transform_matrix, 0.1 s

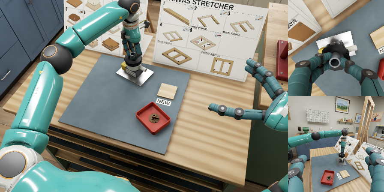R 411 -206 371, 37 93 -8, 93 -36 12, 126, tips 0 -75 146, 12 74 147, -12 74 147. L 657 183 131, 1 3 -100, -55 -83 -3, 15, tips 0 16 146, 12 -16 147, -12 -16 147. Base. Camera 16 -164 808, 54 26 -80, 38 -92 -5
right matrix: -0.086 0.925 0.370 0.411 0.117 -0.359 0.926 -0.206 0.989 0.123 -0.077 0.371; gripper: 0.126; thumb: 0.000 -0.075 0.146; index: 0.012 0.074 0.147; middle: -0.012 0.074 0.147
left matrix: 0.834 -0.551 0.012 0.657 -0.551 -0.834 0.031 0.183 -0.007 -0.033 -0.999 0.131; gripper: 0.015; thumb: 0.000 0.016 0.146; index: 0.012 -0.016 0.147; middle: -0.012 -0.016 0.147
base: 0.000 0.000 0.000

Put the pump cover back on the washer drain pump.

right matrix: -0.086 0.925 0.370 0.412 0.117 -0.359 0.926 -0.206 0.989 0.123 -0.077 0.370
left matrix: 0.834 -0.551 0.012 0.657 -0.552 -0.834 0.031 0.183 -0.007 -0.032 -0.999 0.130; gripper: 0.000; thumb: 0.000 0.007 0.143; index: 0.012 -0.009 0.145; middle: -0.012 -0.009 0.145
